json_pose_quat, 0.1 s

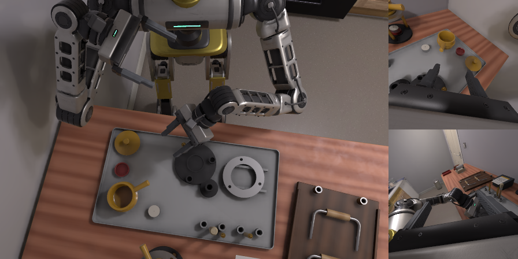R 278 -61 391, 38 88 -29, 90 -42 -11, 110. L 409 -54 144, 37 -69 -62, -88 -47 0, 62. Base. Camera 618 10 979, -29 0 -96, 3 100 -1
{"right": {"position": [0.278, -0.061, 0.391], "rotation": [0.355, -0.694, -0.404, -0.478], "gripper": 0.110}, "left": {"position": [0.409, -0.054, 0.144], "rotation": [0.223, 0.772, -0.462, 0.374], "gripper": 0.062}, "base": [0.000, 0.000, 0.000]}

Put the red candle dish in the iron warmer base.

{"left": {"position": [0.421, -0.104, 0.125], "rotation": [0.204, 0.796, -0.426, 0.379]}}
